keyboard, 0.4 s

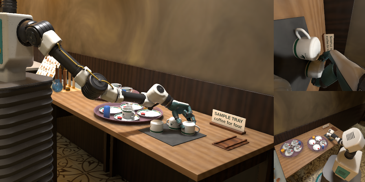R 274 472 1404, 47 71 -52, 74 0 67, 58, tips 16 9 125, 23 82 125, 6 83 125, -10 40 63, -21 39 57. Base. Camera 1320, 1 22 98, 100 -5 0

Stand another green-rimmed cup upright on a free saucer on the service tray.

> a4 r75 w1 j1 x15 thumb -1 2 -1 index 1 -2 0 middle 1 -2 -1 ring 0 0 -4 little 0 -1 -3
